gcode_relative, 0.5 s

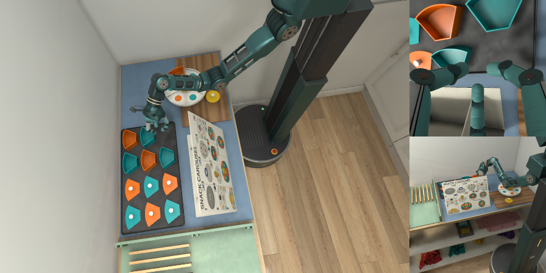R 656 201 149, 11 25 -96, -65 -71 -26, 28, tips 0 -22 153, 20 11 153, -19 11 153. Base. Camera 434 668 1117, 1 -37 -93, -99 14 -6

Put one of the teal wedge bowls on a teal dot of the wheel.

G91 G1 X18.6 Y90.5 Z8.9 A3.5 B-3.5 C8.3 S28.3
